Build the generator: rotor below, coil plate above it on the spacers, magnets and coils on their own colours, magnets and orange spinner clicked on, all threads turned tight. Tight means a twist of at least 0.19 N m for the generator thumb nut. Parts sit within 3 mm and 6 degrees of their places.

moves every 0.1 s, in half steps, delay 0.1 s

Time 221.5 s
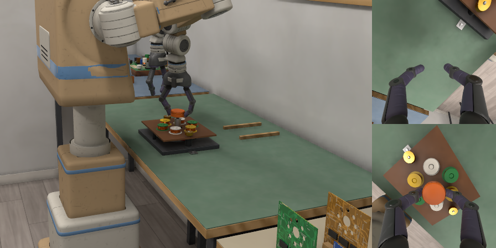C517 R498615644504599513596500471039t500472645i500527645e519520594 L477610704500600499447500415041t500529646i500472646e445513737

R499512497
R499510497
R498512499
R499516497
R499520497
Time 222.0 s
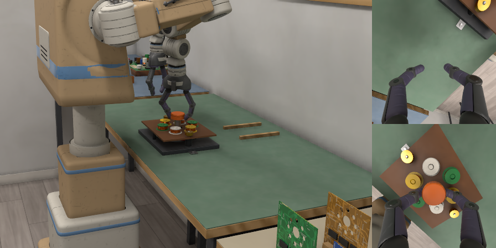C517 R498617644505599514596500471039t500472644i500527645e519521594 L477610704500600499447500415041t500529646i500472646e445514737

hold
hold
R497506496
R497500496
R497494496
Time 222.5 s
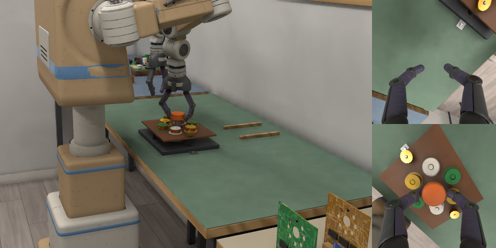C517 R498618644504599513596500471039t500472644i500527645e519522594 L477610704500600499447499415041t500529646i500472646e445514737

R497488496
R497482496
R497480496
hold
hold
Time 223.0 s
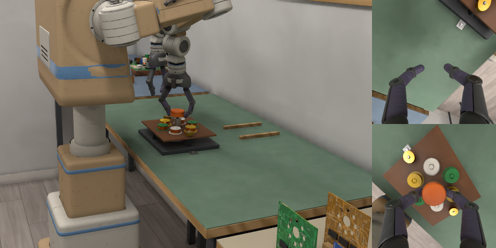C517 R498615644504599513596500471039t500472644i500527645e519519594 L477610704500600499447500415041t500529646i500472646e445513737

hold
R499488497
R499478497
R499476497
R499480497
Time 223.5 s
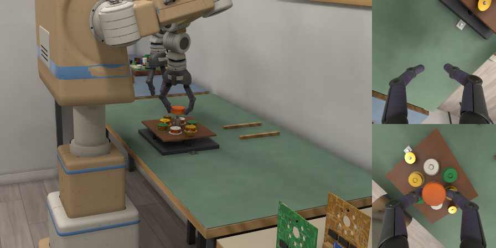C517 R498611644504599513596500471039t500472644i500527645e519517593 L477610704500600499447500415041t500529646i500472646e445513737

R499494497
R499510497
R499516497
R499512497
R497512496
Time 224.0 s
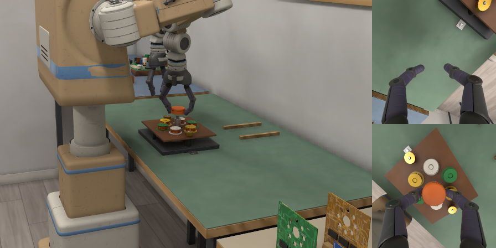C517 R498613644504599513596500471039t500472644i500527645e519518593 L477610704500600499447500415041t500529646i500472646e445514737

R497512496
R499512497
R499512497
R499514497
R499514497
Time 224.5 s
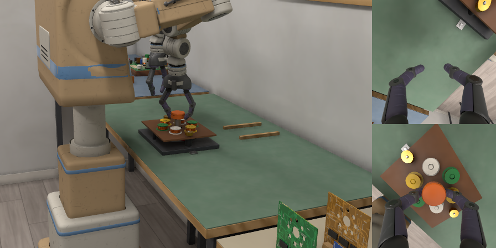C517 R498617644504599513596500471039t500472644i500527645e519521594 L477610704500600499447500415041t500529646i500472646e445513737

R499514497
R499518497
hold
hold
R499508497
R497500496
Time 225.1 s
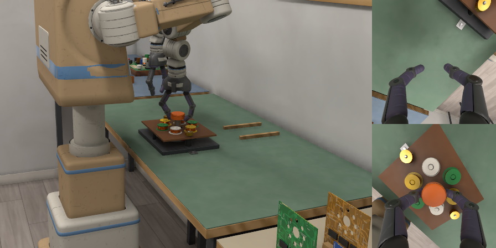C517 R498618644504599514596500471038t500472644i500527645e519522594 L477610704500600499447500415041t500529646i500472646e445514737

R497492496
R497486496e498488499
R499480497e496482500
R497480496
R497486496
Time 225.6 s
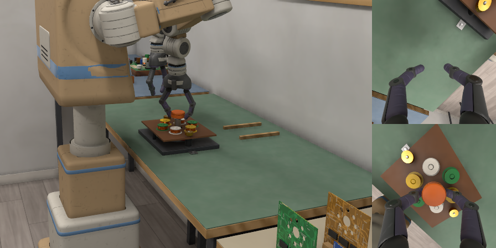C517 R498615644504599513596500471039t500472644i500527645e518519594 L477610704500600499447500415041t500529646i500472646e445514737

R499492497
hold
hold
R497502496
R497508496
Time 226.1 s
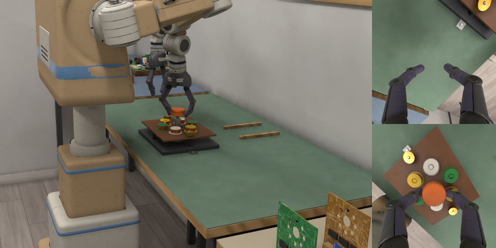C517 R498614644504599513596500471039t500472644i500527645e519519594 L477610704500600499447500415041t500529646i500472646e445514737

R499510497
R499510497
R499510497
R499508497
R497504496
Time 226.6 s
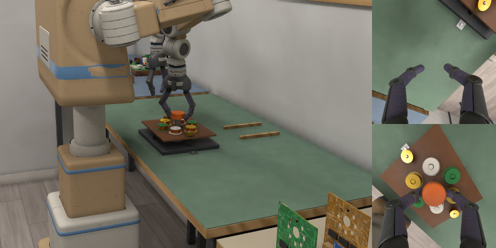C517 R498618644504599513596500471039t500472644i500527645e519521595 L477610704500600499447500415041t500529646i500472646e445514737

R498502495
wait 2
Rt500519494i500472490
R499500497t500499500i500499500
Rt500498500i500502500
Rt500496500i500504500
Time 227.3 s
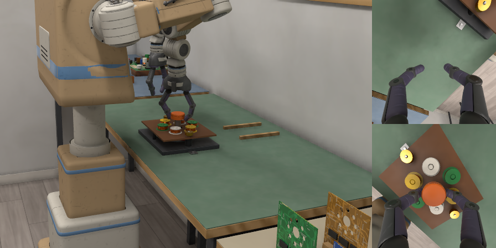C517 R498618644504599513596500471043t500470645i500529645e519521595 L477610704500600499447500415041t500529646i500472646e445514737

hold
R498496495t500498500
R498488495i500502500
R497478496t500498501i500503501
R497474496t500498501
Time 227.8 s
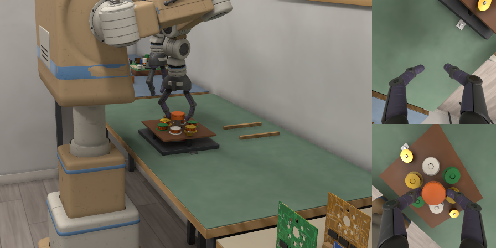C517 R498616643504599513596500471049t500467645i500532645e519520594 L477610704500600499447500415041t500529646i500472646e445514737

R499474497t500503501i500497501
R499476497
R498476495
R498484495t500504500i500496500
R499492497t500504500i500495500
